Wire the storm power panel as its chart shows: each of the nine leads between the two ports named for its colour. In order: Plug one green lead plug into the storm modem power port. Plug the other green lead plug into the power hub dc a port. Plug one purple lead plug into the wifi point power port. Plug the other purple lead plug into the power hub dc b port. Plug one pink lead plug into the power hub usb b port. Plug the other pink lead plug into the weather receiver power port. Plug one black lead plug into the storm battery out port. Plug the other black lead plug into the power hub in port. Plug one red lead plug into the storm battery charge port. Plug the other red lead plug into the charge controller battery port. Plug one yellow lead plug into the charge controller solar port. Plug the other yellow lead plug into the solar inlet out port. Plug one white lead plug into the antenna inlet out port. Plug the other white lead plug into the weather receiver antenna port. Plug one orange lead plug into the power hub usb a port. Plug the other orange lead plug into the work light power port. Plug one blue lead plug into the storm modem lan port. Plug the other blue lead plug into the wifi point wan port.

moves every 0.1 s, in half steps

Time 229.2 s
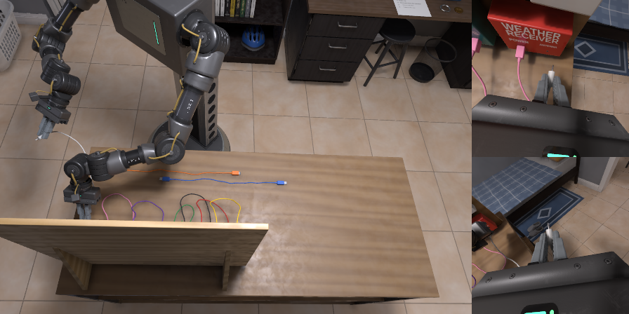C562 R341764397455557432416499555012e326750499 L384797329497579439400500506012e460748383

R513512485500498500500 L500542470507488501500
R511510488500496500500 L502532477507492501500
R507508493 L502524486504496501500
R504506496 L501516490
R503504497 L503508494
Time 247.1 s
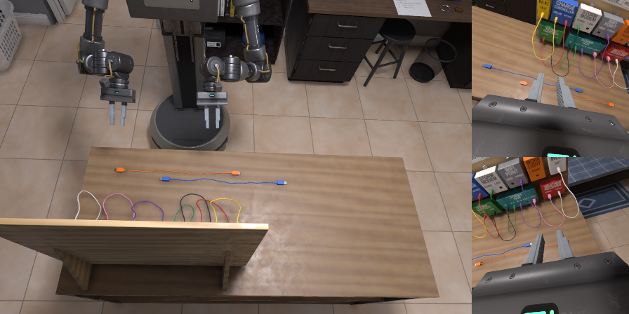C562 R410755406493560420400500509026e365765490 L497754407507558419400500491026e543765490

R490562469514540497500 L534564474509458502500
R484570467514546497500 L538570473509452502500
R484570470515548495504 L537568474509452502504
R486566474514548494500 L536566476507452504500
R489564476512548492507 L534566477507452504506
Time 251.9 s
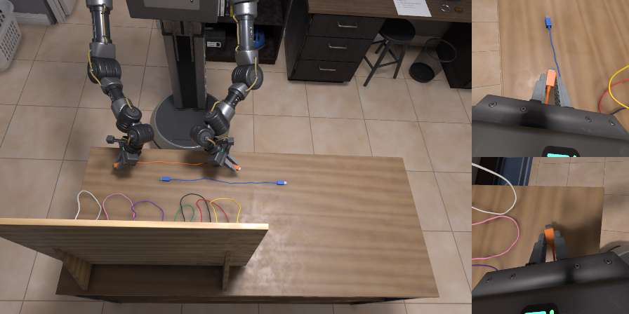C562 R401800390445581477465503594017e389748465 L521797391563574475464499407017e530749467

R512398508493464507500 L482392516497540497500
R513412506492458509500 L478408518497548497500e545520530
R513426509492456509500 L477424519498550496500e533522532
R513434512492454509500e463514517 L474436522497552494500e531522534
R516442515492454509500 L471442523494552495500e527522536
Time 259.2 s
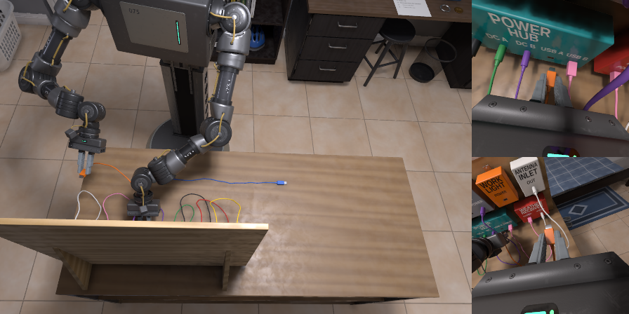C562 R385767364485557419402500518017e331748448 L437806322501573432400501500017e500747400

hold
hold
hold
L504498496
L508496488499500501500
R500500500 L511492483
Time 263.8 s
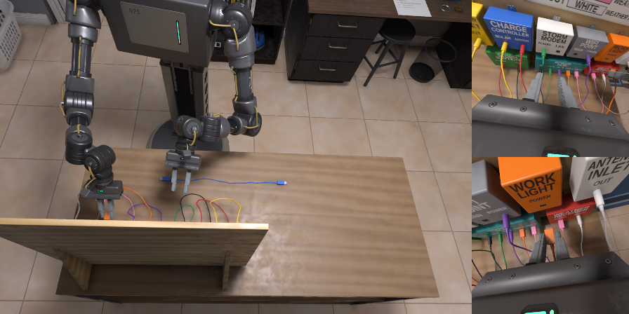C562 R411774326500581441400500501017e375746422 L472755346488560421401499514031e530767424

R511502470503500500500 L533470508494506497500
R509502476503500500500 L526478504496504499500
R506500484 L519484503496502499500
R502498491 L513490501
R501500496500498500500 L508492500497500500500
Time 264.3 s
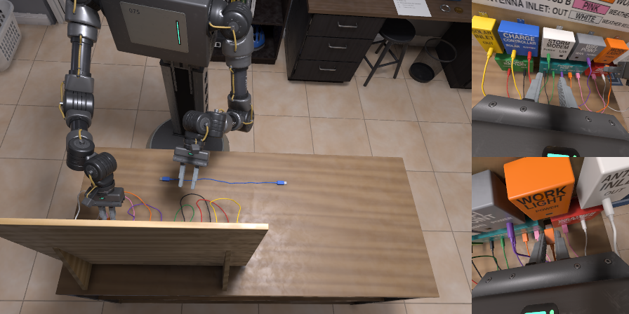C562 R413774322500582442400500500017e378740417 L478751347486558420401500517031e524772432

R500500497
hold
L501500501
hold
hold
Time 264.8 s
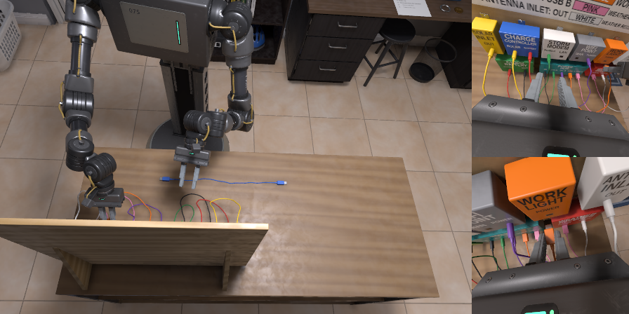C562 R413774321500582443400500500017e378740417 L478751347486557419401500517031e524772433

R497498494
R492498488
R492496485501502501500
R492498485e498478487
R495498485500500500500
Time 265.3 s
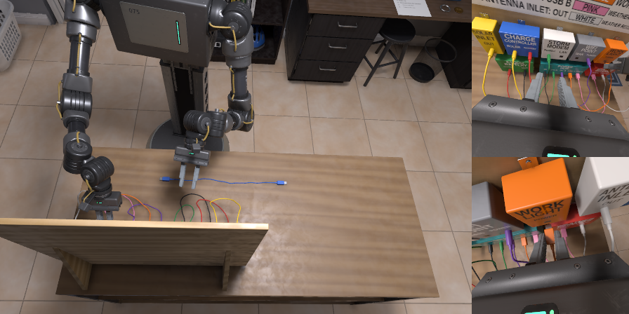C562 R411773318499582443400500501017e378736415 L478751347486557419401500517031e524772433

R498500487
R499500486
R501498482
R500498479
R499498475
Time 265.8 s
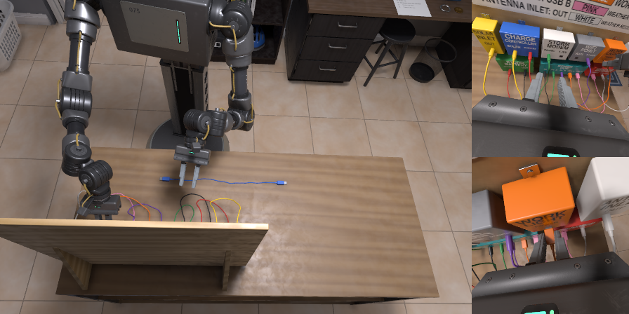C562 R411774315500583444400500500017e379732412 L478750348486557419401500517031e524772433

R499498475
R499498480
hold
hold
hold
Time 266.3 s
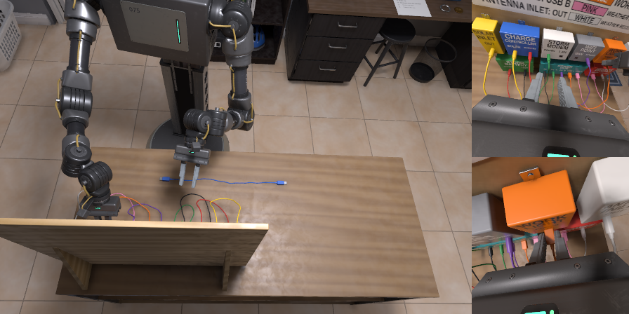C562 R411774314499583445400499500017e380730411 L478750348486557419401500517031e524772433

R498498490
R499498499
R499498501
R500498506
hold
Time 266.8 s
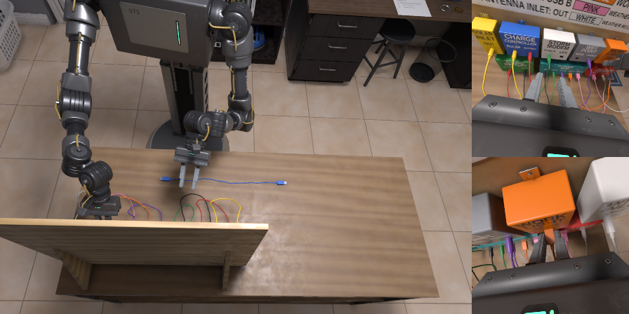C562 R411774314500582443400500500017e379733413 L478751347486557419401500517031e524772433

hold
R500498506500500500514
hold
hold
hold
R500498503 L499500501
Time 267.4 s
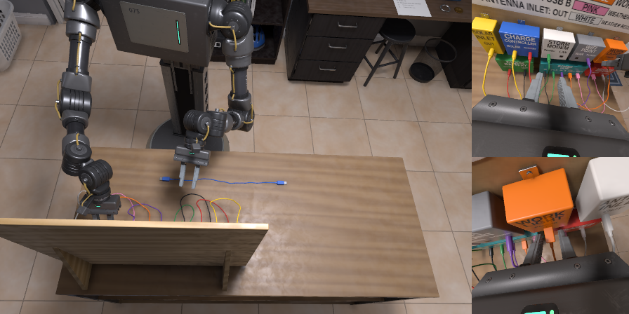C562 R411773315500582443400500500031e378733413 L478751347486557419401500517031e524772433

R498488511496500502500 L497500500
R494476524492502500500 L494500500
R482460549482508499500 L489498503
R471448571473512500500 L483498504
R460452585470514503500 L480498504
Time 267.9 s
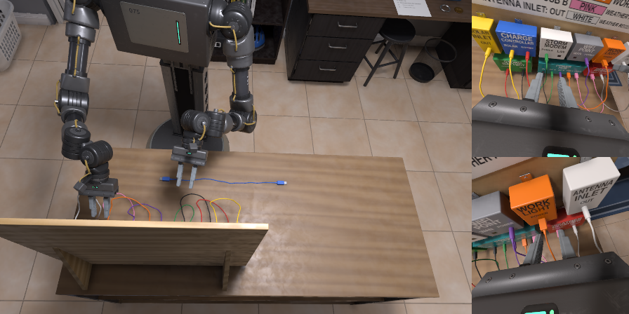C562 R406764327495572431400500507031e370744422 L475751347486557419401500517031e526770430

R453460590470516503500 L482498505
R448470593473516503500 L483498504
R446476592478516504500 L482500502
R443476589485512502500 L483500504
R447474585492506500500e481550572 L486500503
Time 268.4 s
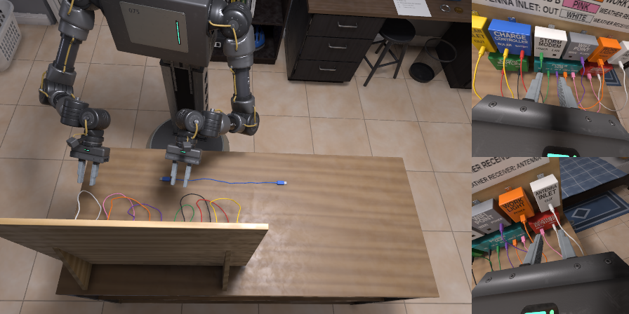C562 R392756352484556419402500519031e348753439 L471750348486557419401500517031e528768426

R457472571499502501500e536574576 L487500502500502500500
R467474557501500501500e568574568 L490500502
R479480538503498500500e567552548 L493500502
R485488522503498500500e551530527
R491494510
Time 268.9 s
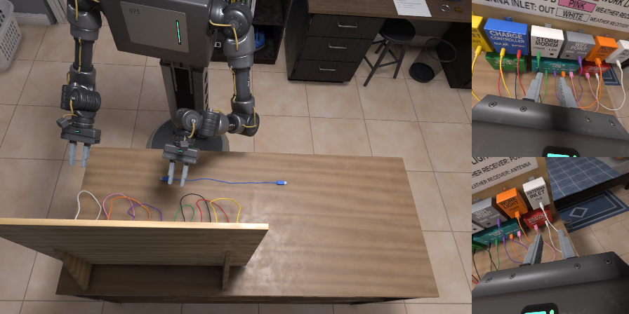C562 R385750363486557419402500517031e362769455 L469750349485557419402500518031e527767424

hold
hold
hold
hold
hold
B500500497
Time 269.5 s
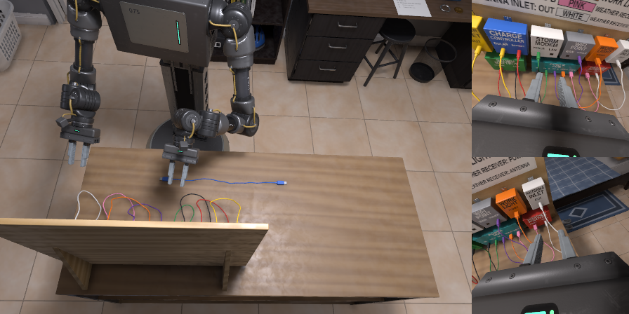C562 R385750364486557419402500518031e363769455 L469751349485557419402500518031e527767424

B500500489
B500500476
R497500500 L496498502 B500500463
R496500502 L494498500 B500500452
R496500502 B500500442
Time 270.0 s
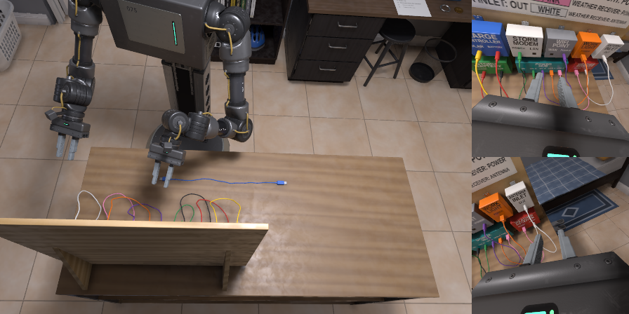C562 R371750372477557421404500528031e358769465 L452750348477557421404500528031e518767417

L497500500 B500500435
R499500501 B500500430
R500500503500502500500 B500500427
B500500425
B500500426
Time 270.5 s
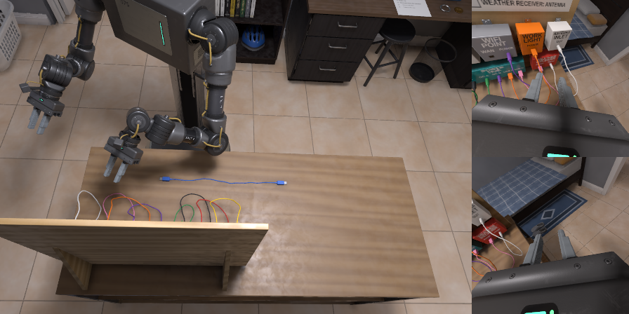C562 R339750399456557431416500554031e352769492 L411751354457557430415500553031e493767402

B500500429
R500500500 B500500434
B500500443
B500500452
B500500462
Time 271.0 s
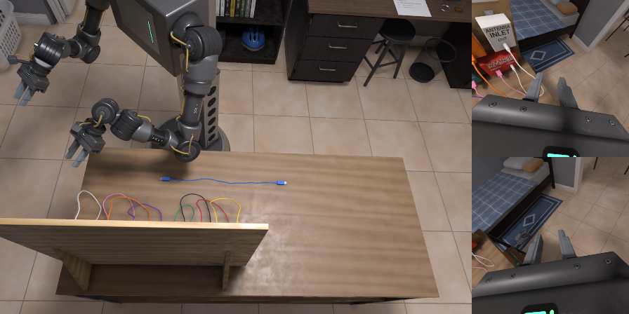C562 R318750428441557443430500572031e353769516 L377750368442557442430500571031e469767395

R503498497 B500500473
L504500498 B500500487
R503500497500498500500 B496500497
B487500501
L504498501500500500500 B475500501
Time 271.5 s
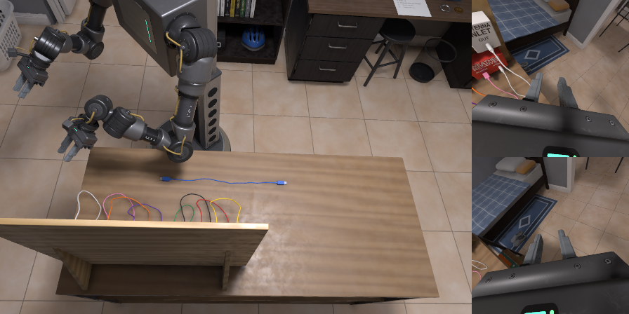C562 R316751436439558446433500575031e356769522 L372751372439558446433500575031e466767396

R506494505 B463500500
B453500500
B445500500
B441500500
B436500500
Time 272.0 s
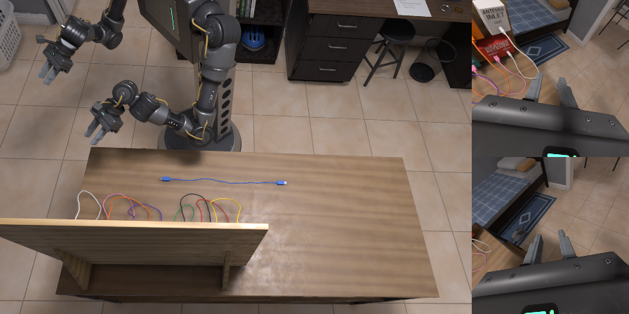C562 R336751454439557445433500575031e375769540 L393751390439558446433500575031e485767414

B437500500
B440500500
B446500500
B453500500
B464500500
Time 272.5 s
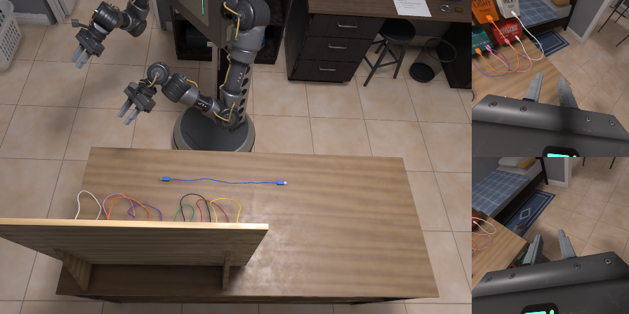C562 R358750474439557445433500575031e399769560 L415750410439557445433500575031e509767435

B475500500
B488500500
B497500503
B501500512
B501500523
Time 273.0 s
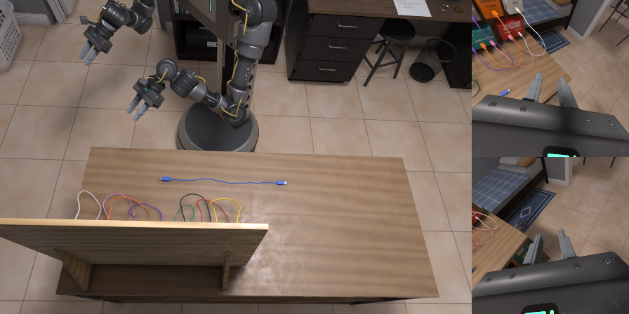C562 R365751477440557444432500574031e403769563 L423751414440557445432500574031e515767439

R504498498 B500500534
L507496501 B500500544
R504498498 L506498500 B500500553
B500500560
B500500566
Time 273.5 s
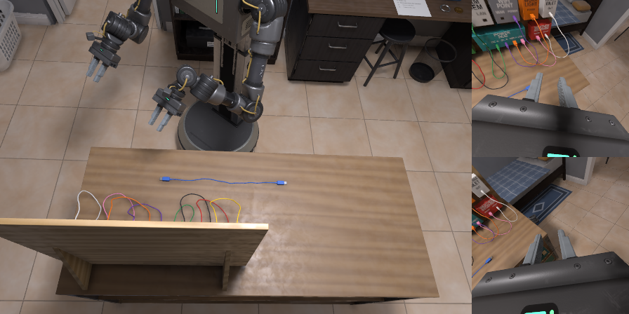C562 R380750454450557435420500561031e401769545 L447750402450557435420500561031e534767444

R501500499 B500500572
L504498501 B500500575
B500500578
B500500578
B500500578
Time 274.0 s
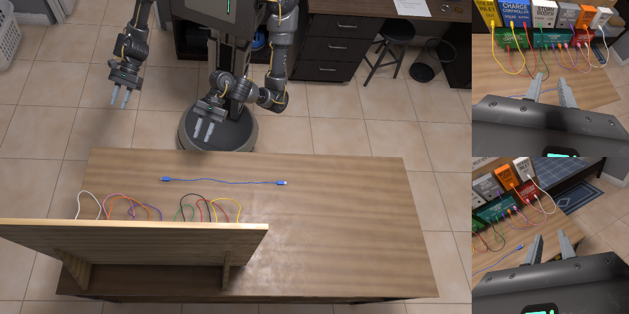C562 R411750422471557423406500535031e405769516 L491750393471557423406500535031e561768457

L500500500 B500500574
B500500571
B500500565
B500500559
R499500501 B500500551
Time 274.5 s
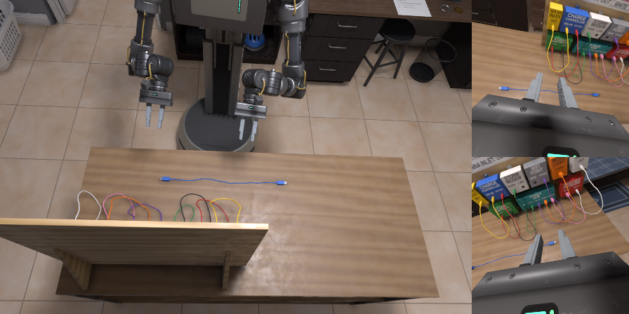C562 R446750403492557418400500510031e416769492 L531750395492557419400500510031e582768476

L497500500 B500500540
R496500502 B500500531
L497498500 B500500520
L497498500 B500500510
R497500500 L496500499
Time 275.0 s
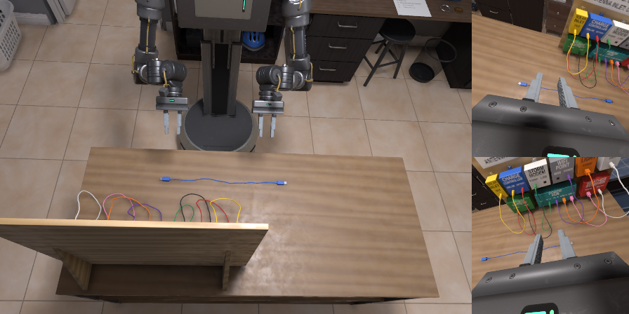C562 R461750398500557418400500500031e422769484 L546750398500557418400500499031e589767484

hold
hold
hold
R498512496503508500500 L506512497503492500500
R495528490504518498500 L511526491504482501500
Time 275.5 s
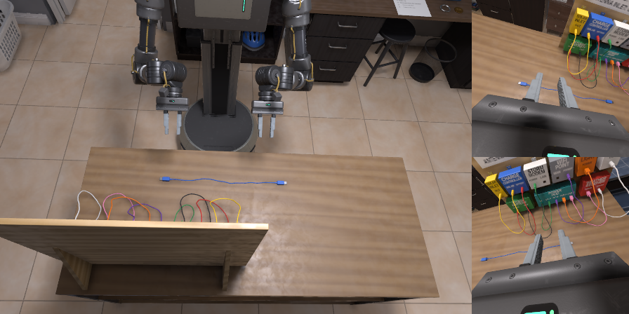C562 R461751398499558418400500502031e420768483 L546751398502558419400500497031e591766482

R489550482507530498500 L520546481507470501500
R485566475510540498500 L527562473511460502500
R480570474511546497500 L534568472513454504500
R482570475513550495500 L536568473512452505500
R483568477514548494500 L533566476512454505500
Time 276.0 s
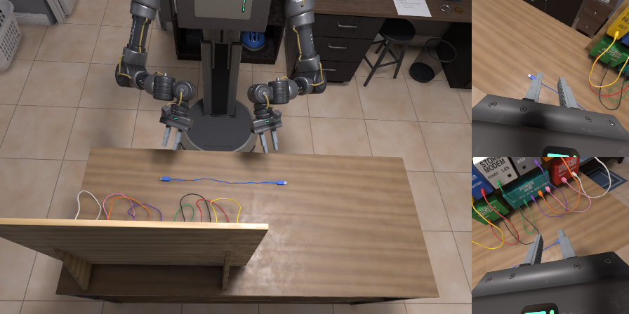C562 R457768391471565429408501539031e413757469 L554767391529565430408499461031e598756471

R483568477512548492503 L533568476513452506503
R485568478511548491500 L533568476512452508500
R486566477511548491504 L533568476510452509500
R488566478511548491500 L532568477509452511500
R491568481509546490500 L530568479509454511500
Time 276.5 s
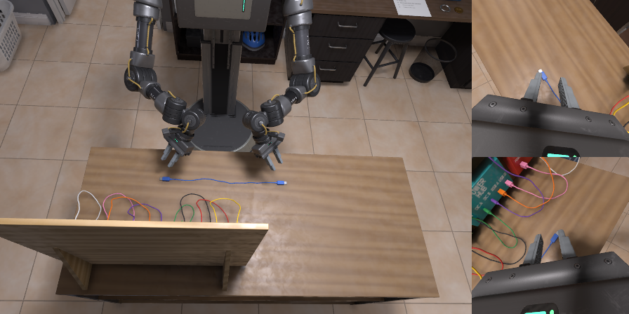C562 R452787385449574456435500576031e425753461 L563786385551574456435499424034e589753464

R492568482508546488500 L527570482509454511500
R492570485506546487500 L525570482506456511500
R495562487505538488500 L516564485505462510500
R497552494502530491500 L509554490503468508500
R500534500501522496500 L504538496500478506500
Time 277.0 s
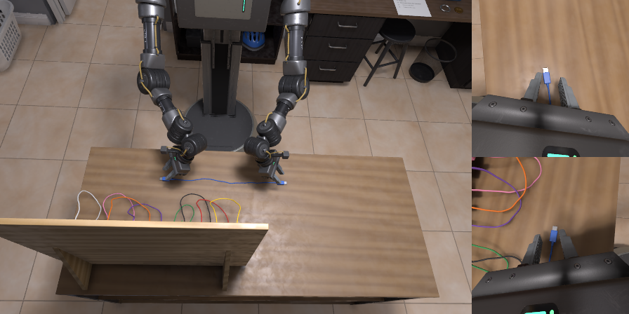C562 R450804381444581482469500595035e438748455 L569804380556581482469500405034e576750458

R501520501500512497500 L503522500500488503500
R503508500500504497500 L500510500
R501504501
hold
R500500500500500500500
hold
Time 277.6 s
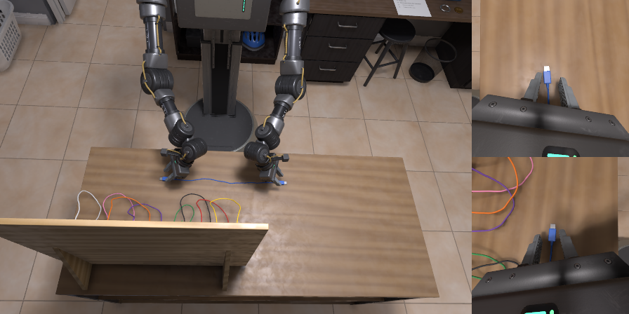C562 R450807381444582485474500597035e441747454 L569807380556582485474500403034e573749457

hold
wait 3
R501500499
hold
R500500500
hold
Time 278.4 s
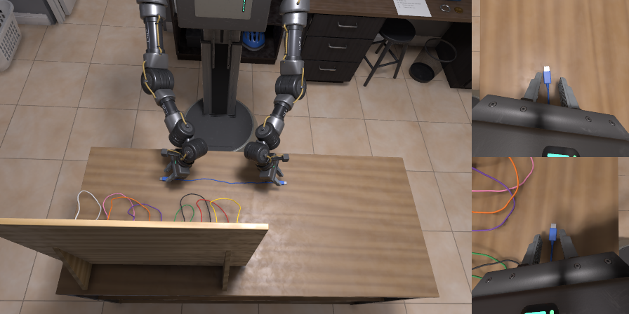C562 R451807381444582485474500597035e442747454 L569807380556582485474500403034e573749457

hold
R496508499 L503508500
R493518499 L507518501
R492524500 L510524501
R492528500 L509528502
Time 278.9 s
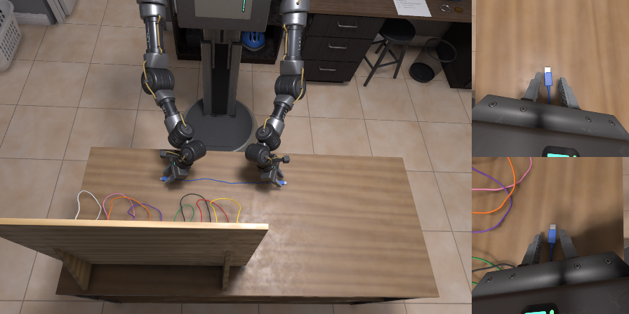C562 R449811381444582485474500597035e442747454 L571811380556582485474500403034e573749457

R494526500 L504524501
R497520500 L501520501
R500514500 L500514500499500501500
R503512500 L500512500
R503508500 L499508499
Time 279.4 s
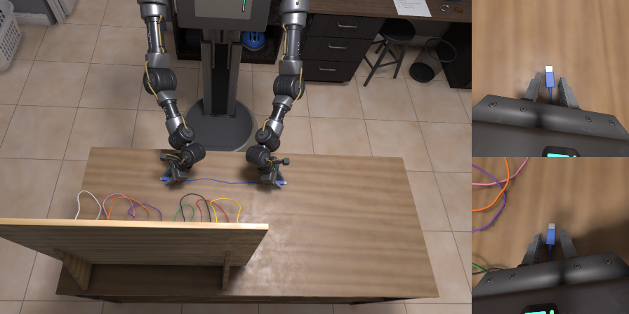C562 R449816381444582485474500597035e444746454 L571816381555582485474500403034e571749457

L499504499
hold
hold
R500502500500500500465 L500502500500500500466
hold
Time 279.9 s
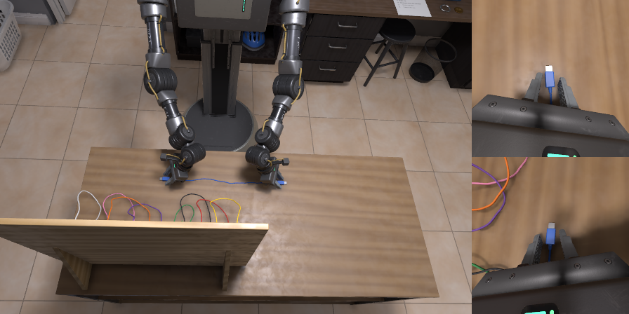C562 R449816381444582485474500597035e445746454 L571816381556582485474500403032e571749457

hold
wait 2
L500502500
hold
hold
R499484499 L500482500
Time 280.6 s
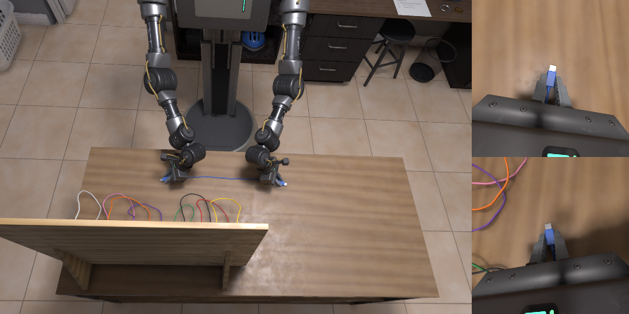C562 R449816381444582485474500597016e445746454 L571816381556582485474500403016e571749457

R501462499497496503500 L500458500500502500500
R504434501495490506500 L499424501500510500500
R506410505493484507500 L495400506500518497500
R508398510493472507500 L489390512498528496500
R509398511493460510500 L484394515497538494500
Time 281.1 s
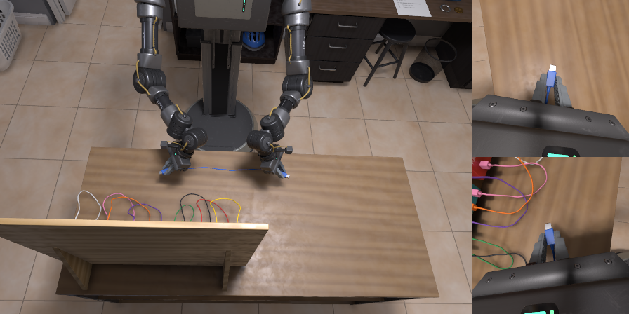C562 R450795382444578471457504590016e433750457 L569793382553581474458499409016e581752461

R510410512493454510500 L481408515494546492500
R513424512493452510500e460514520 L477424517494550492500e531518525
R515436513493452507500 L475438518494548492500e523520529
R515442513493452507500 L475444518491548492500e523518529
R512446516493452507500 L471450520490550493500
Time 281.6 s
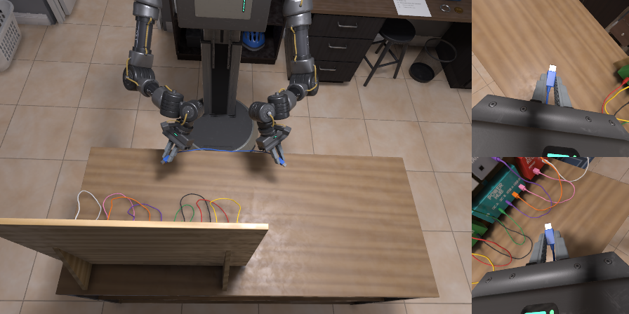C562 R454777385456571445425504566016e421754463 L563775386542575449425498434016e590756468

R512448519493452507500 L467452521490550493500
R514448521490450508500 L466454523488548495500
R517448523489450506500 L467452524487548494500
R518448527490454505500 L464452527486546495500
R518444530490454505500 L460448529486544495500
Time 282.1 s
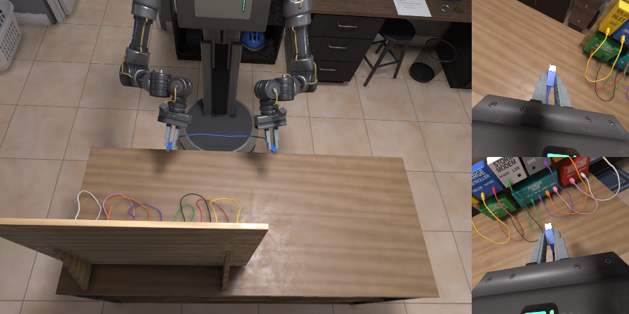C562 R458761392485564424402503521016e414760473 L553761394515565426402498479016e592763478

R516444530489462506500 L460448529486538495500
R511448529487470505500 L464452527486530495500
R507460522492480503500 L474464520489518498500
R505476515496488502500 L485476511493510499500
R503488506 L494488503
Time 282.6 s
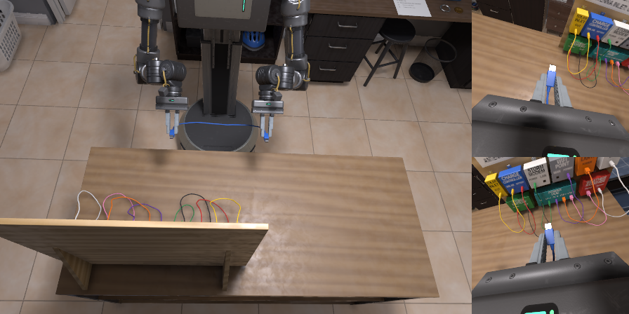C562 R461751399501558418400500499016e424770485 L546751399501558418400500499016e586769485

L497496500499502499500
hold
L500500500500500500500
hold
hold
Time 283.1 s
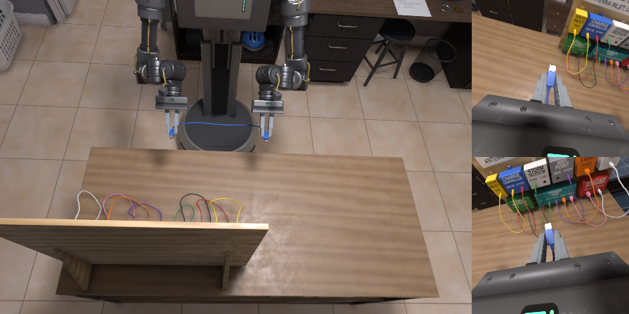C562 R461750398501557418400500499016e424770485 L546750399500557418400500499016e586769485

hold
B500500490
B500500472
R496500502 L494500500 B500500454
B500500445
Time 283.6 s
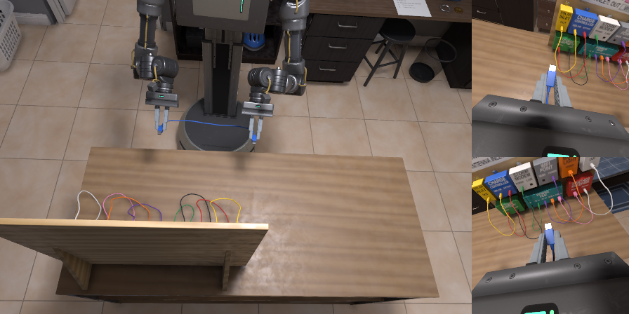C562 R450750402494558418400500507016e420770491 L535751396494557418400500507016e581768479

L494498500 B500500444
B500500452
B500500466
L506500500 B501500486
R506500500 L507500501 B508500498
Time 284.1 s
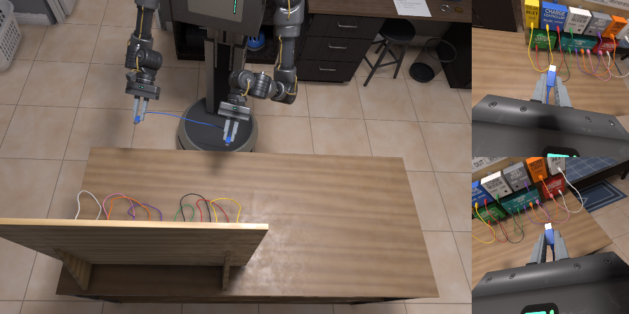C562 R429750412483557420402500522016e413770504 L512750393482557420402500522016e570768467

R504500498 B521500501
L500504494 B536500501
B547500500
B555500500
B557500500
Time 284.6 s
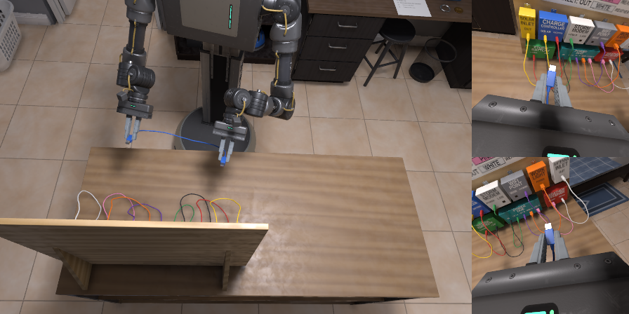C562 R424751388483558420402500522016e408770484 L507751369482557420402500522016e566769447

B555500500
B550500500
L500498503 B538500500
R500498503 B525500500
hold
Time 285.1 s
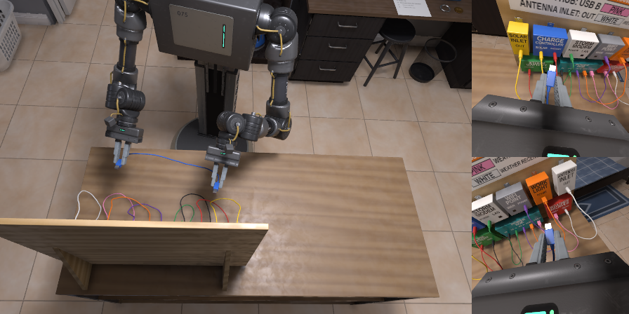C562 R419751367482558420402500522016e403770460 L502751348482558420402500522016e561769424

hold
hold
hold
hold
hold
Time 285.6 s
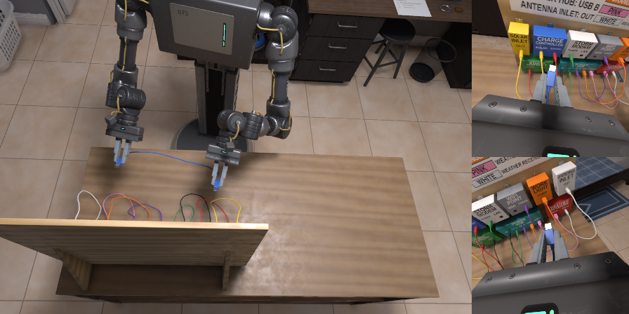C562 R419751368482558420402500522016e403770460 L502751349482557420402500522016e561769424

hold
hold
hold
hold
hold
